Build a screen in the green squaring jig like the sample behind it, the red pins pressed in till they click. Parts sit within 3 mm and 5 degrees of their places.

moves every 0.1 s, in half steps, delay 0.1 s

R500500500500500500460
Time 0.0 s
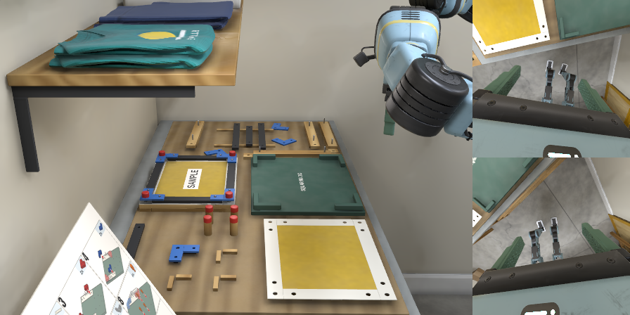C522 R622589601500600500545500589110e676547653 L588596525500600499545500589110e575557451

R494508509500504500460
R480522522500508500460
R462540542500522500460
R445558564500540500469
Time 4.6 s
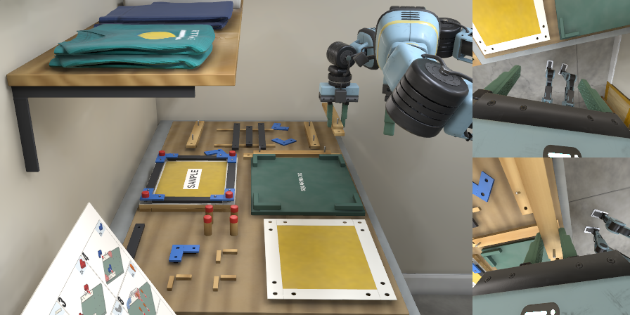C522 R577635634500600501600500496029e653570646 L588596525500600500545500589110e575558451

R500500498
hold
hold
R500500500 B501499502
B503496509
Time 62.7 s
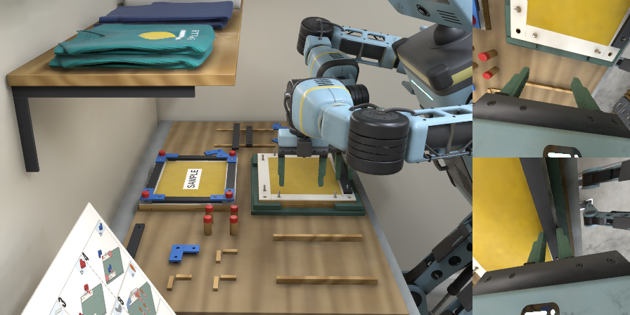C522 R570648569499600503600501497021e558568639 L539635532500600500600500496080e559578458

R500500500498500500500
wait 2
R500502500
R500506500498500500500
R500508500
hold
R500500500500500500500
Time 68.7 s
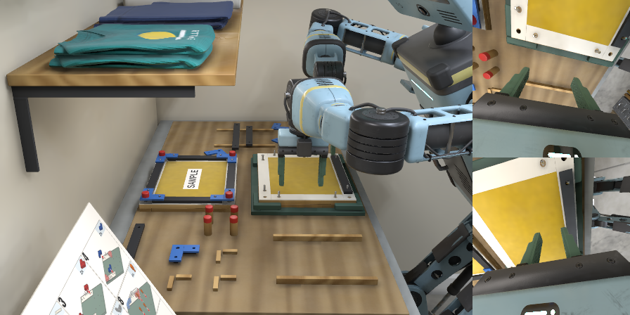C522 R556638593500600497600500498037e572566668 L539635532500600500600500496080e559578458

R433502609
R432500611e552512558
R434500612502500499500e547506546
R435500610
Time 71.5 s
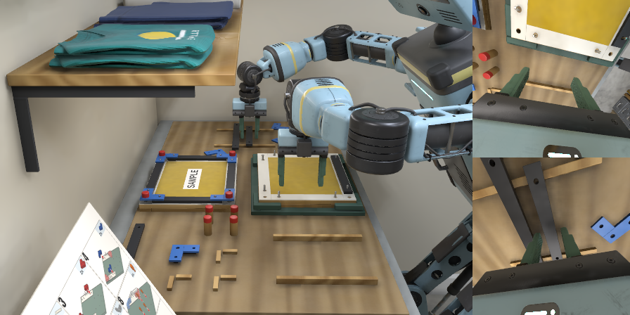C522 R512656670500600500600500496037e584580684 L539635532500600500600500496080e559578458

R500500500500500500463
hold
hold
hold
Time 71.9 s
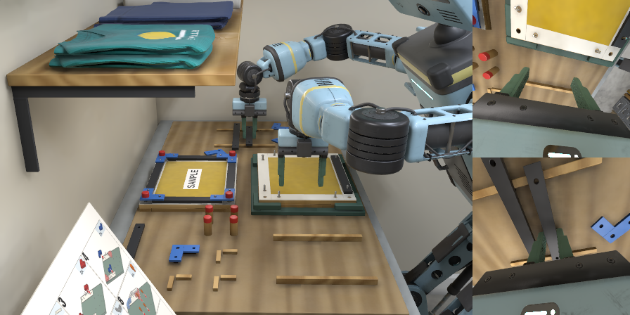C522 R512656670500600500600500496021e584580684 L539635532500600500600500496080e559578458

R500496500
R500476500
R501454496500504500500
R510428484500520500500
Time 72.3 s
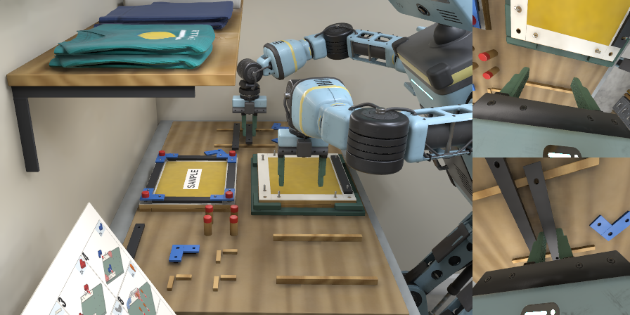C522 R512651670500600500600500495021e585578684 L539635532500600500600500496080e559578458

R520418468500538500500
R532442442500556500500
R543476422500568498500
R550494413500574498500
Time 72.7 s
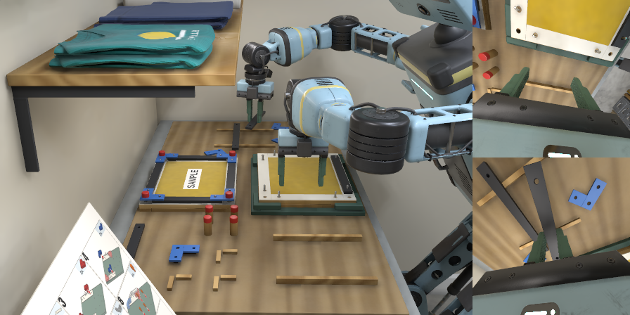C522 R517639660500600501593501464021e588573686 L539635532500600500600500496080e559578458

R550498411498576500500e500486498 Le500500498
R550500411498576500500e497486495
R550502411498576500500e488490489
R550502411498574500500e485488486
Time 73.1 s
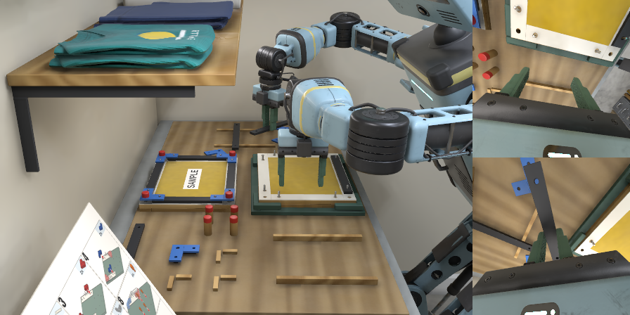C522 R528639641500600501559501419021e589570686 L539635532500600500600500496080e559578458

R550500411498574500500e480486481
R550502413500572500500e473488475
R545512422500558498500e471496475
R535516439498540500500e475494475
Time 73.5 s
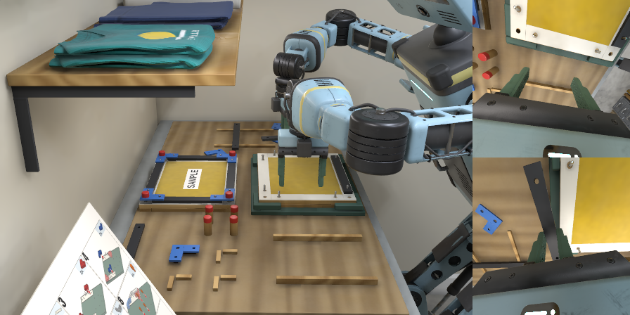C522 R540640620500600502506502400021e582567680 L539635532500600500600500496080e559578458

R521520464498520500500e483500484
R507516487e493504494
Re498506500
R500500500
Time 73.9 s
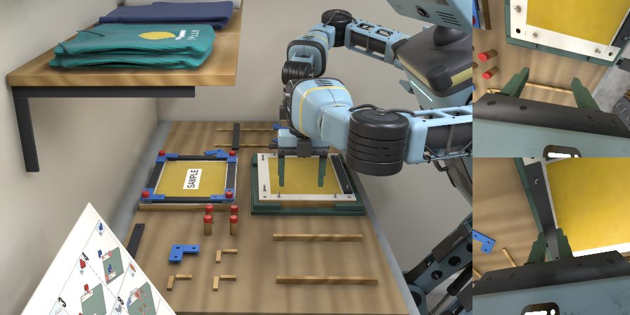C522 R543643615500600501497501400021e580568678 L539635532500600499600500496080e559579458

hold
hold
R500502500500500498500
R498506500500502498500
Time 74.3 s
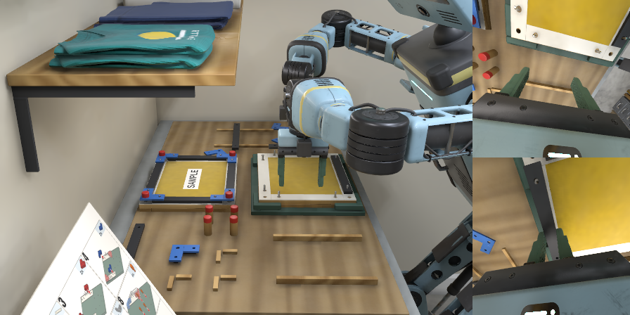C522 R543644615500600501497501400021e580568678 L539635532500600500600500496080e559578458

R498510500
R500510500
R500510500
R500512500
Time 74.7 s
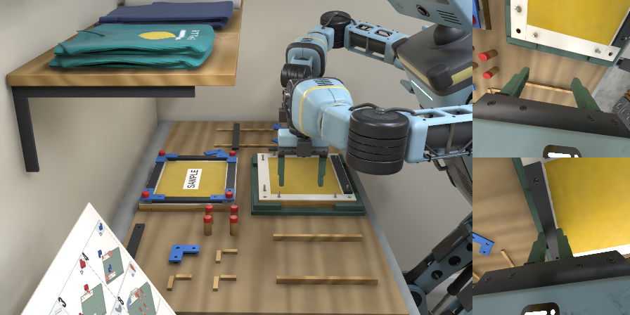C522 R542645615501600501496501400021e579569678 L539635532500600500600500496080e559578458

R500512500
R500512500
R500510500
R500510500500498500500
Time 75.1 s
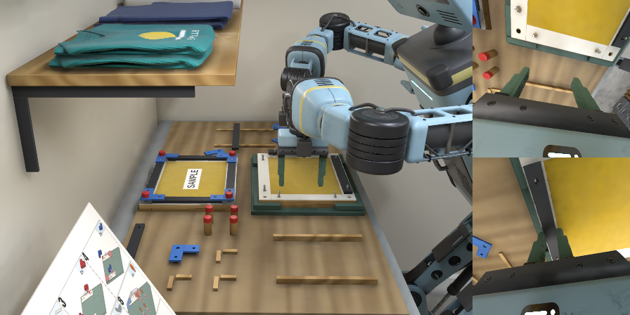C522 R542648615501600501496501400021e579570677 L539635532500600500600500496080e559578458

hold
R500502500
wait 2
R500500500500500500516
hold
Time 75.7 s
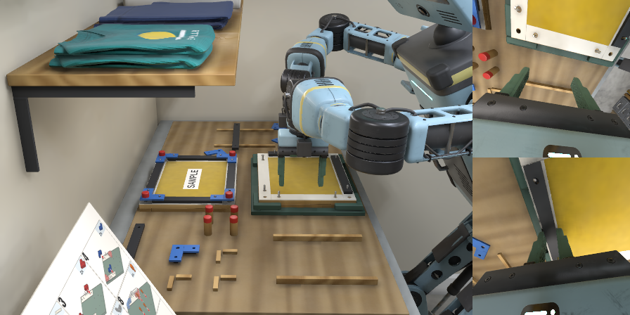C522 R542649615501600501497501400021e579571677 L539635532500600500600500496080e559578458

hold
hold
R500490502
R498474501
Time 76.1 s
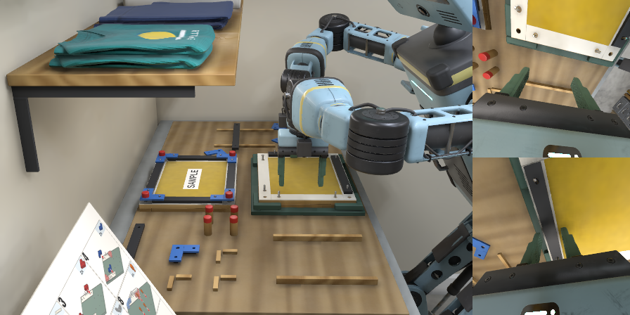C522 R542649615501600501497501400037e579570678 L539635532500600500600500496080e559578458

R486458515500492500500
R466446537500476500500
R449456558500456500500
R438478569500438500500e514496512
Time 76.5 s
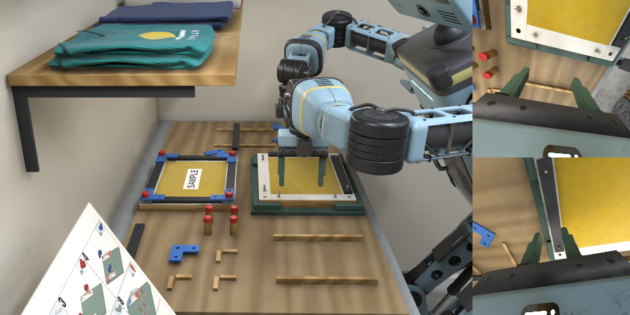C522 R537639620500600501510501400037e582568680 L539635532500600500600500496080e559578458

R435496573500426500500
R433500572500422500500
R433502572500422500500
R435500573500422500500
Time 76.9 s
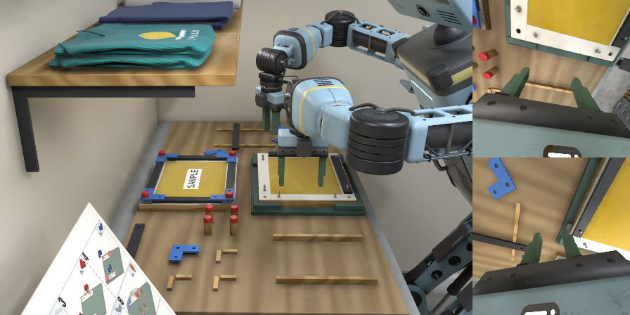C522 R523638636501600501560500420037e583570681 L539635532500600500600500496080e559578458

R435500573502422500500
R435500573501422502500e483508486
R438504569500424502500e478506480
R443508565500432500500
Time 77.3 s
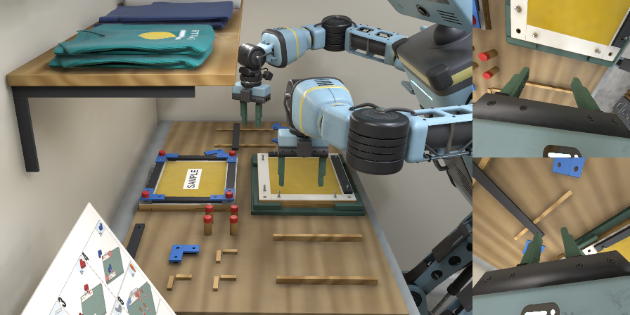C522 R509638653501600501594499466037e579572678 L539635532500600500600500496080e559578458

R455524551500452500500
R469534534500474502500
R484528517501488502500
R494518507
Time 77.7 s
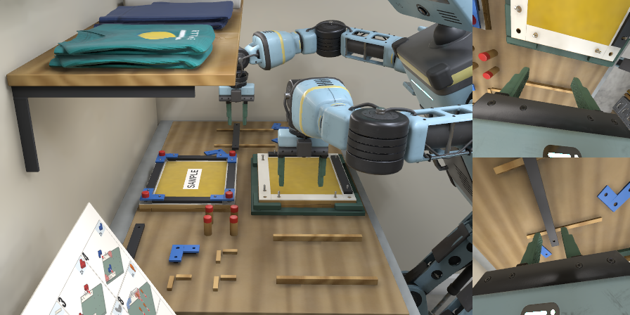C522 R501643662501600500600499496037e575577674 L539635532500600499600500496080e559578458

hold
hold
hold
R500516500
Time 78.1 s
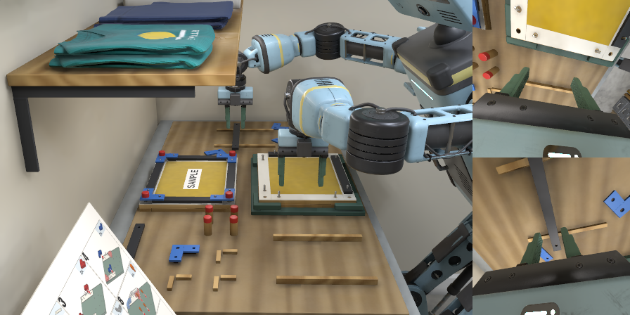C522 R501645663501600501600499497037e575577674 L539635532500600500600500496080e559578458

R502532500
R502542500
R500544502
R500536502
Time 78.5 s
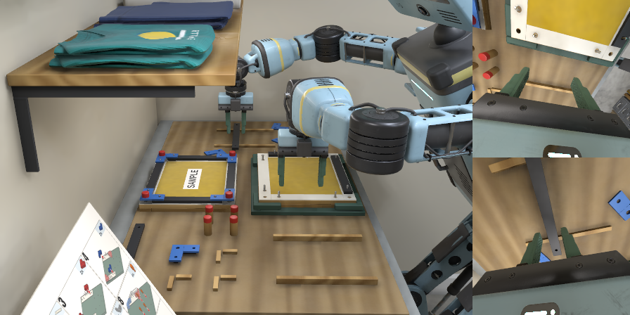C522 R501650663501600501600499497037e575580674 L539635532500600500600500496080e559578458

R500524502
R500512500
hold
hold
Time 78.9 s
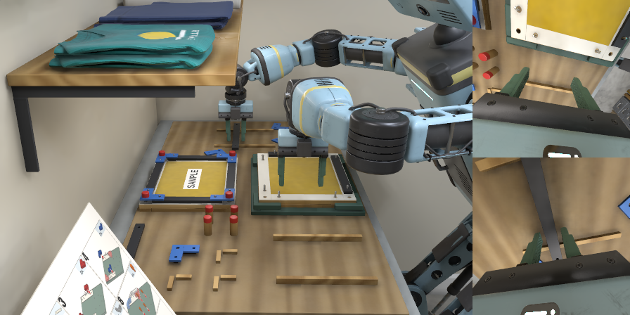C522 R501656663501600501600499497037e574583673 L539635532500600500600500496080e559578458

R500498500500500500463
hold
R500500500
hold
R500498500 L500500498
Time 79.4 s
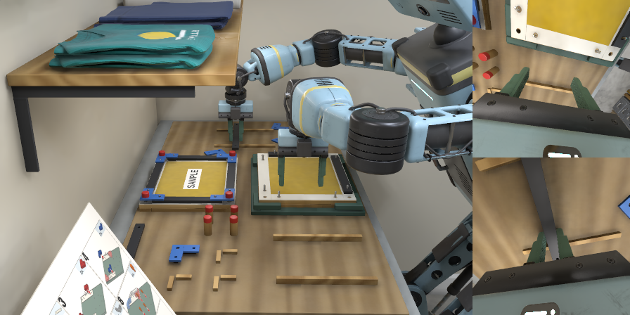C522 R501656663501600501600499497021e574583673 L539635532500600500600500496080e559578458

R500480500 L509500490
R500458498 L519500480
R504428484 L533500467
R508414465 L539500458
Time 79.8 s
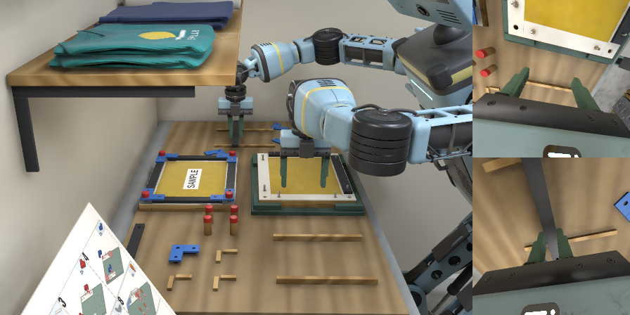C522 R501650663501600501600499497021e575579675 L542635529500600500600500496080e562578453

R515436428 L534500463
R521472396e487476485 L525500473
R523492380e479480474 L512500486
R523498378e478484470 L503500497
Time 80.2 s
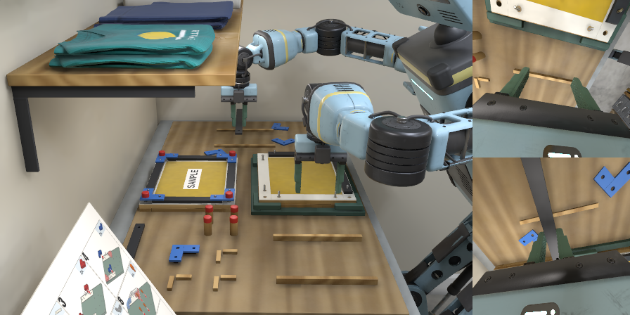C522 R504639648500600501600500497021e575574674 L548635523500600500600500496080e565579447

R523500378
R524500376
R526502377
R525502378
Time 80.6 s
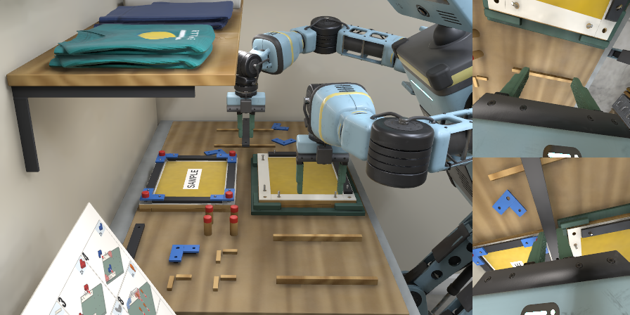C522 R509639622500600501600500496021e569571666 L549635522500600499600500496080e565579447

R523500378e468492437
R523498378e465490424
R523498380e468496420
R524502384e474498422
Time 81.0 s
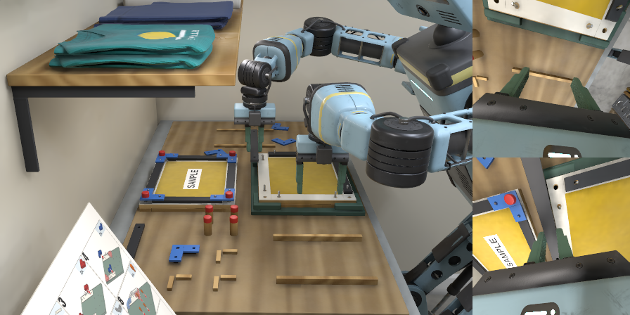C522 R513639595500600502600500497021e562570651 L549635522500600499600500496080e565579447

R518510406
R514518431
R507520461
R504516484
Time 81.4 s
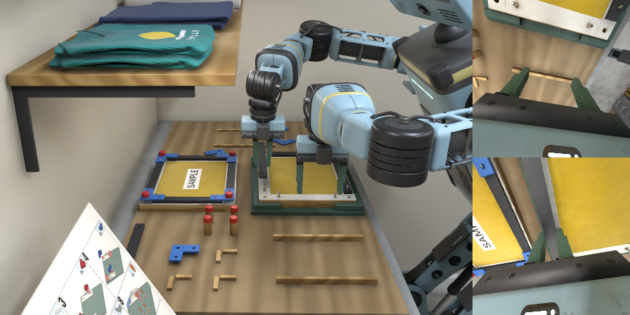C522 R518641573500600502600500497021e557571635 L549635522500600499600500496080e565578447

R500510498
hold
hold
hold
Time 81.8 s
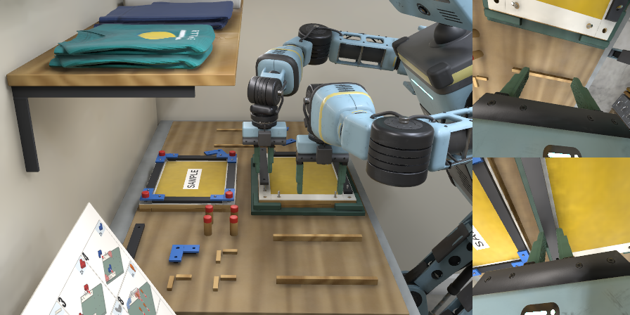C522 R518643572500600501600500497021e557572635 L549635522500600500600500496080e565578447

R502502500
R502506500
R502510500
R502510500
R502512500
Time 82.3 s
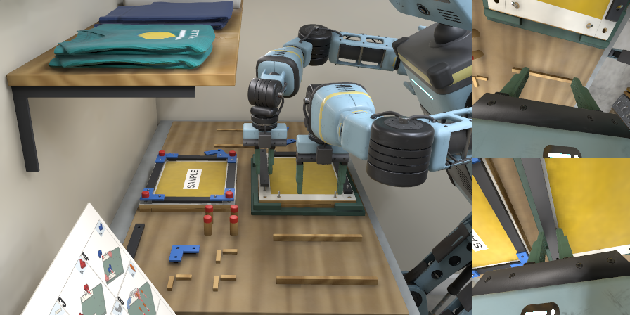C522 R518645572500600501600500497021e557572635 L549635522500600500600500496080e565578447

R500512500
R500510500
R500510500
R500510500
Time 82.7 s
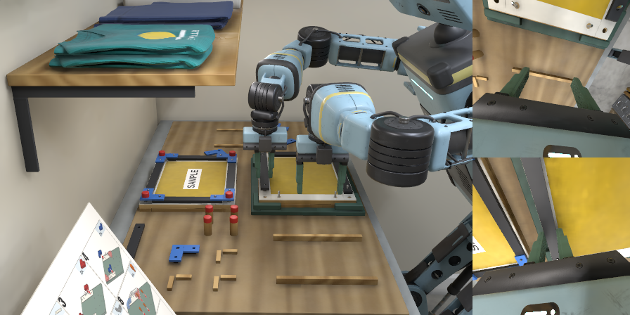C522 R518647572500600501600500497021e556574635 L549635522500600500600500496080e565578447

R500510500
R500508500
hold
hold
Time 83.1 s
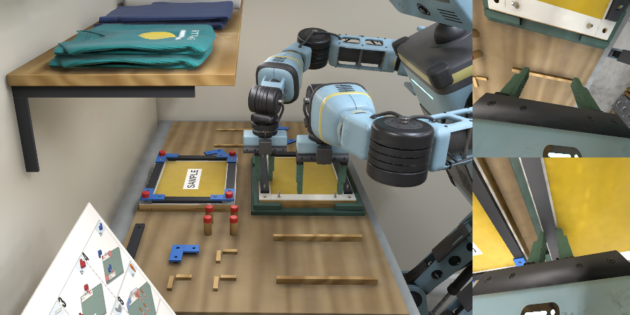C522 R518649572500600501600500497021e556575635 L549635522500600500600500496080e565578447

R500500500500500500514
hold
hold
hold
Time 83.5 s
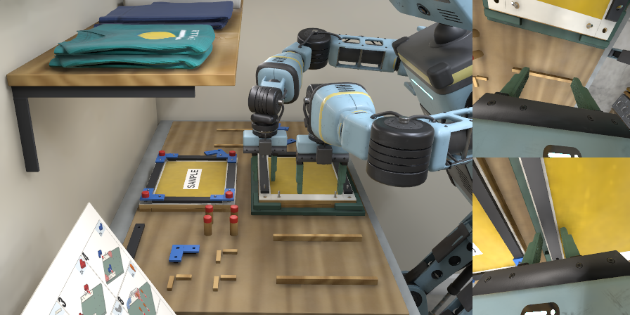C522 R518649572500600501600500497035e556575635 L549635522500600500600500496080e565578447

hold
R500490500
R500478500
R500460500
R500444500
R500446500
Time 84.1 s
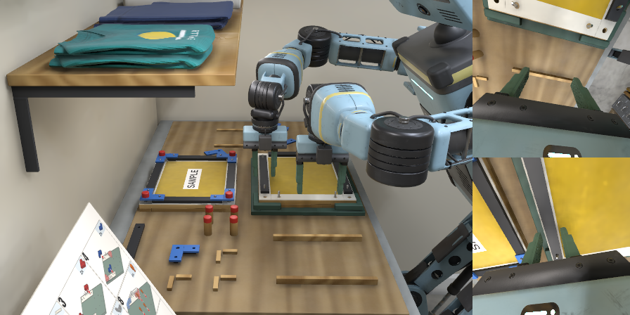C522 R518644572500600501600500497035e557573635 L549635522500600500600500496080e565578447

R500460500
R500478500
hold
hold
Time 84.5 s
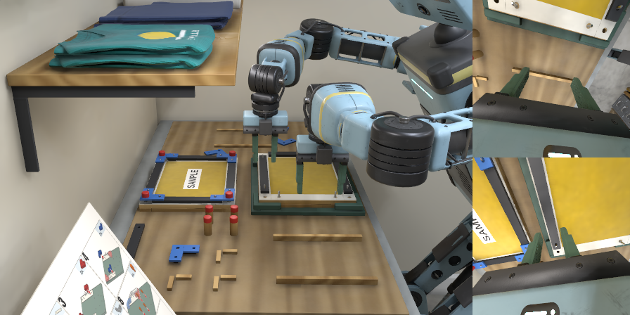C522 R518635572500600501600500497035e557568636 L549635522500600500600500496080e565578447

R500500500
B499501497
B498504489
B496509479
L500500498 B494513469
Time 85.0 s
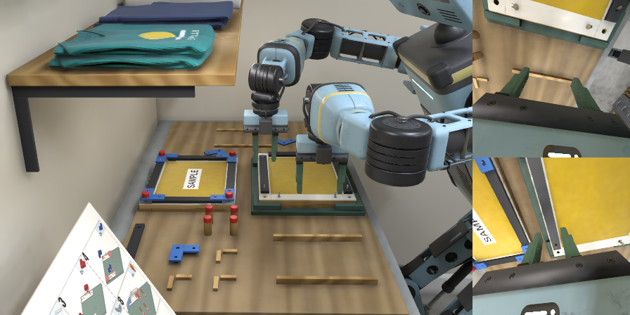C522 R519635574500600501600500494035e561568637 L549635524500600499600500494080e563578448

B492517459
B490521451
B489524444
B488526437
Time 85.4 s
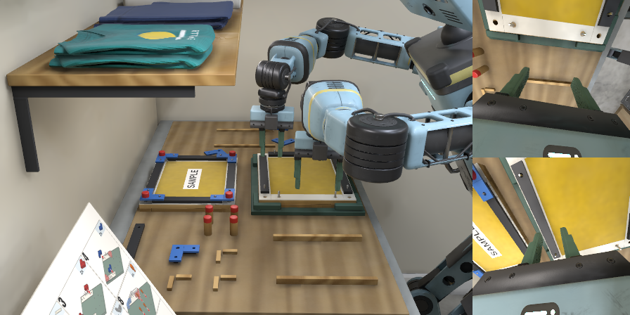C522 R525635582500600501599500483035e572568640 L548635528500600499599500483080e555578451

B488529431
B487531426
B486532423
B486533421
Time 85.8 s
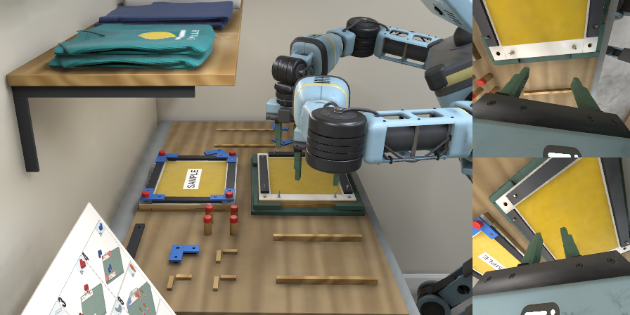C522 R539635596500600501592500461035e602568642 L550635539500600499592500460080e536578465

B486534421
B486533422
B486532423
B487531426
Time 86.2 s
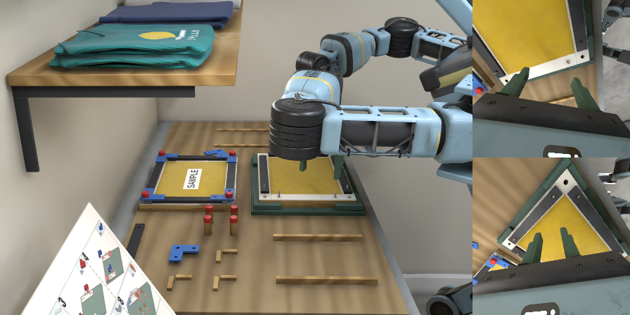C522 R555635606501600501582500442035e623568638 L553635548500600499581500442080e526578476

B488529431
B489527437
B489524443
B490520450
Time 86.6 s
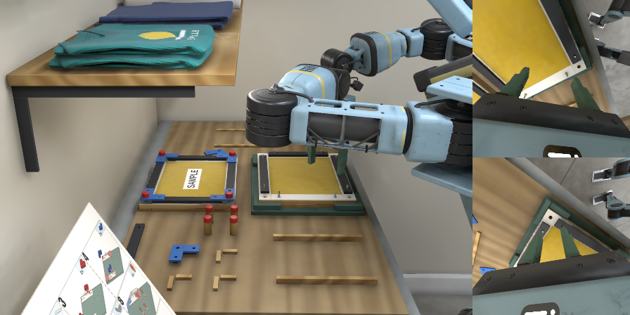C522 R572635613501600501567500426035e645568630 L558635556500600499567500426080e516578492

B492517459
B494513469
B496509478
B498505488
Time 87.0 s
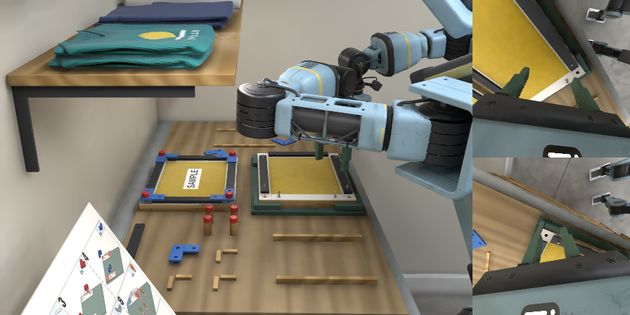C522 R583635615501600501557500418035e658568622 L562635560500600500557500418080e512578502

hold
hold
L482500492500498500460 B500500500
L459500480500496500460
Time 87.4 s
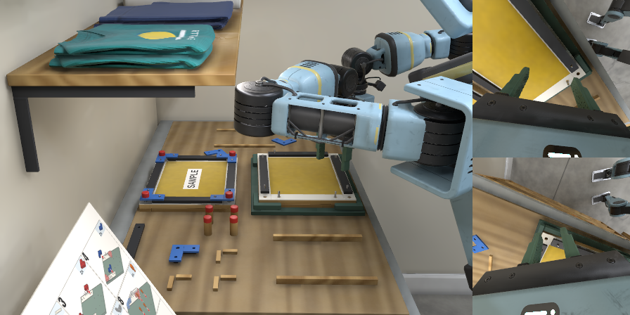C522 R585635615501600501556500417035e660568621 L563635561500600500555500416080e511578504

L430502465500488500460
L407502454500480500471
L395502448500474500500
L390502447500472500500e489502396
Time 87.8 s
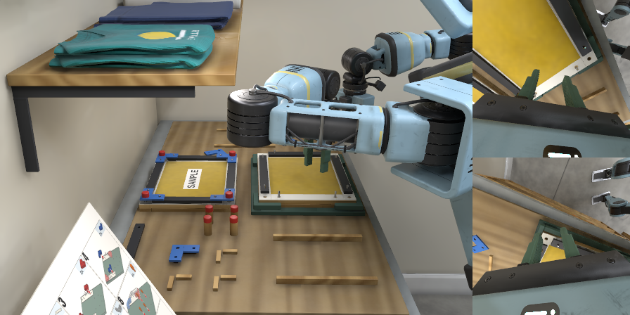C522 R585635615501600501556500417035e660568621 L546635553500600499564500423037e507580484

L388502446500472500500e497496402
L388502446500472500500
L388502446500472500500
L388506444500474500500
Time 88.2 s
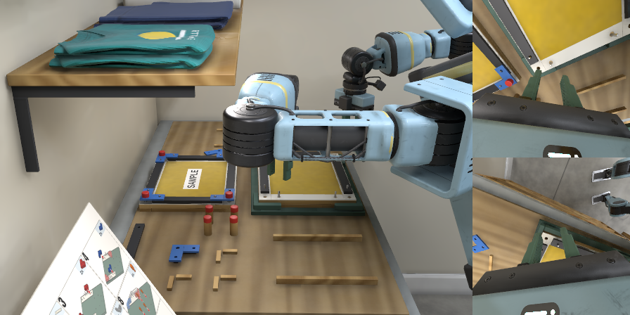C522 R585635615501600501556500417035e660568621 L524635543500600500577500437037e506580468

L388502444501474502500
L389502445500472503500
L388502446498472501500
L388504446500472500500
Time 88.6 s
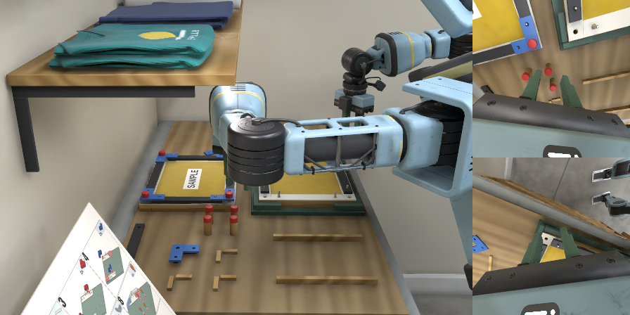C522 R585635615501600501556500417035e660568621 L500636531500600500589500454037e509581454

L388504444500472500500
L388502444500472500500e500496494
L388502444501472502500e497494505
L388502446500472503500e496494514
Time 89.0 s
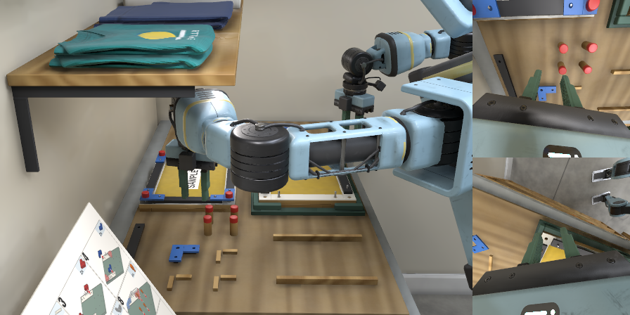C522 R585635615501600501556500417035e660568621 L475637519501600500597499474037e510582451

L388506446498474501500
L393510450498476501500
L421526460500484503500
L451540477500492503500
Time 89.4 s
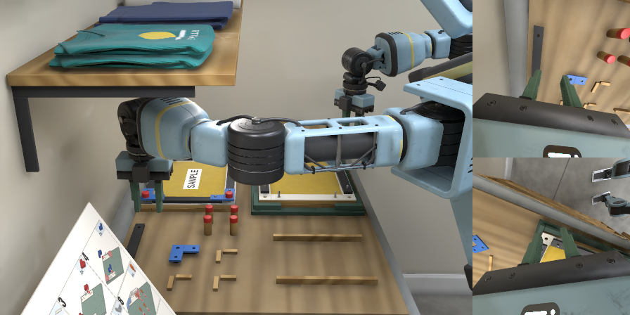C522 R585635615501600501555500417035e660568621 L448639506501600500600499495037e508582458

L475536490
L490524501
L498510501
hold
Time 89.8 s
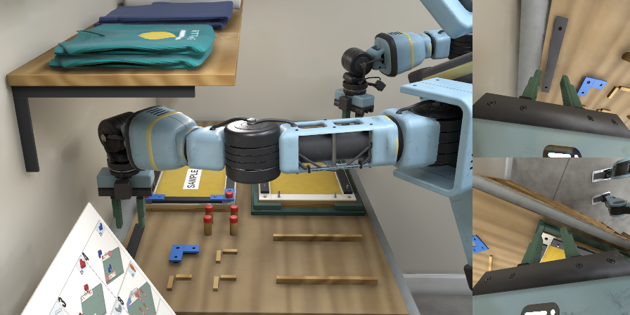C522 R585635615501600501555500417035e660568621 L443646504501600500600499497037e507584461

L500500500
hold
L500504500
L500518497
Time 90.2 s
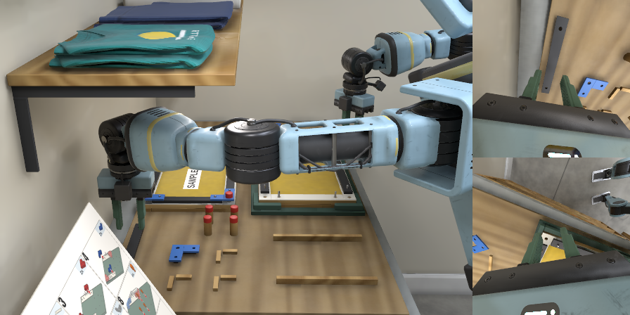C522 R585635615501600501555500417035e660568621 L443646504500600500600500497037e507584461

L499534493500498500500
L499546493
L500550497
L500540500
